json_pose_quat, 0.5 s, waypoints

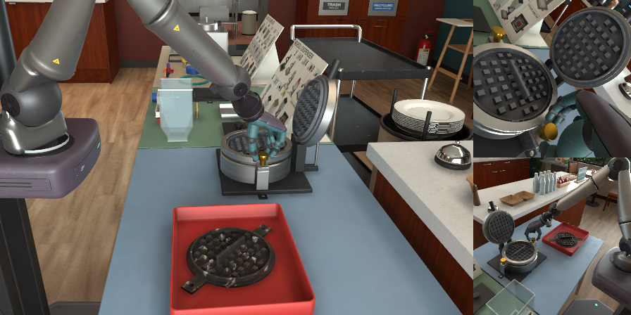R 557 128 110, -1 -1 -100, 79 61 -1, 32, tips 15 23 124, 24 70 125, 6 71 125, -10 40 66, -22 39 59. Base. Camera 468 -865 581, 2 90 -44, 100 -1 2
{"arm": {"position": [0.557, 0.128, 0.110], "rotation": [0.002, -0.440, -0.898, 0.004], "gripper": 0.032, "thumb": [0.015, 0.023, 0.124], "index": [0.024, 0.070, 0.125], "middle": [0.006, 0.071, 0.125], "ring": [-0.010, 0.040, 0.066], "little": [-0.022, 0.039, 0.059]}, "base": [0.000, 0.000, 0.000]}

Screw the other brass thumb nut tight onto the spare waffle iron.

{"arm": {"position": [0.559, 0.126, 0.112], "rotation": [0.001, 0.061, -0.998, -0.002], "thumb": [0.015, 0.024, 0.124], "little": [-0.021, 0.039, 0.059]}}
